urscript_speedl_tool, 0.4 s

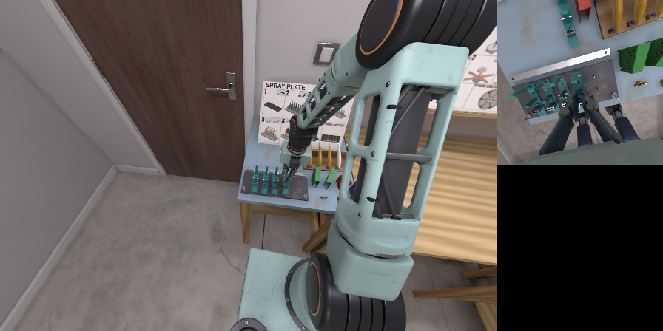R 162 659 419, 0 100 0, 99 0 -14, 9. Base. Camera 741, 0 81 59, 100 0 0

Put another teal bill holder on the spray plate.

speedl(in_tool([0.002, 0.000, 0.020, 0.00, 0.02, 0.00]), a=5)
rq_move(255)
set_base([0.000, 0.000, 0.000])
